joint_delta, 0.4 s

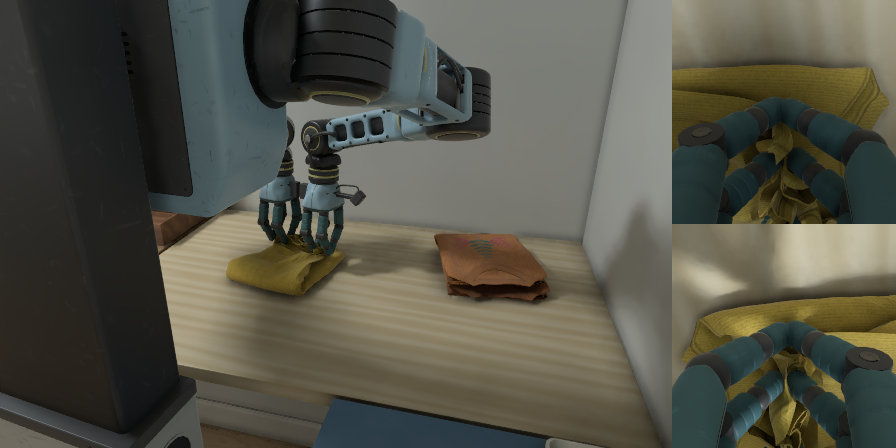R joints 71 22 -98 88 -103 76 78, 434 -48 48, -8 1 -100, -98 17 8, 0, tips 18 -2 131, 19 7 133, -19 9 133, -19 -6 133. L joints 73 21 -99 84 -101 76 55, 453 60 49, -7 1 -100, 98 -17 -7, 0, tips 18 3 131, 19 -6 133, -19 -7 132, -19 9 132. Torso joints 756. Base. Camera -397 -414 465, 86 35 -38, 37 -93 -2

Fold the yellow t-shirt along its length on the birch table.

R501497496492486491495524t500482500i500513498m500513498r500484498 L498499499494488487505523t500516500i500486499m500485499r500513499
